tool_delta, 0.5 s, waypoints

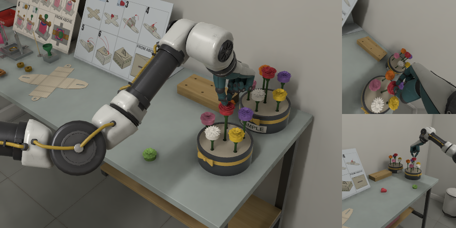R 110 531 740, 0 100 0, 60 0 80, 0, tips 16 37 122, 16 56 123, 6 43 73, -10 40 64, -21 39 58. Base. Camera 725, -3 61 79, 100 5 0

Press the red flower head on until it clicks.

R500500504500500500510t499492502i498509502m500500502r500500502l500500501 B500500500
